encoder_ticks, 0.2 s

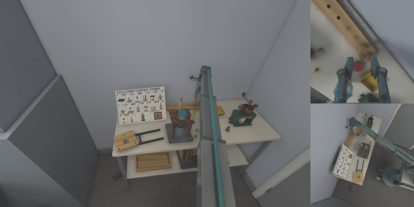R joints 20 90 287 288 6 -88 -70, 1035 -341 186, 6 8 -99, 77 -64 0, 39. Torso joints 701. Camera 40 160 921, 76 -9 -64, -11 -99 0
2280,3073,287,288,2112,1042,1246,39,701

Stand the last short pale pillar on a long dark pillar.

2280,3059,287,288,2112,1056,1245,39,701
